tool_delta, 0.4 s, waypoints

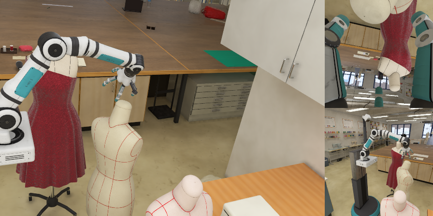R -113 765 1672, -31 77 56, -89 -44 12, 158, tips 0 -85 147, 85 -28 147, 51 70 147, -53 73 147, -85 -28 147. Camera 2149, 7 46 89, 99 -15 0

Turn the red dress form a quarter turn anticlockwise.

R450642498514482504500t500495500i500500500m501502500r500500500l500500500
